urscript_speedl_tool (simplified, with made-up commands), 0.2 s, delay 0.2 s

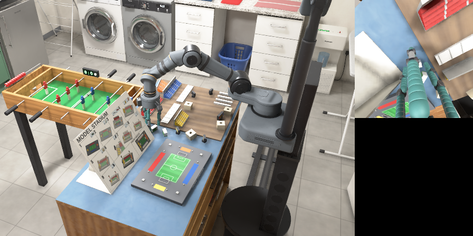R -134 1140 1469, 0 100 1, 21 0 98, 63. Base. Camera 1173, 0 60 80, 100 -1 0

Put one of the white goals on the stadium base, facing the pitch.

speedl(in_tool([-0.001, -0.002, 0.006, 0.00, 0.00, 0.00]), a=5)
rq_move(129)
set_base([0.000, 0.000, 0.00])
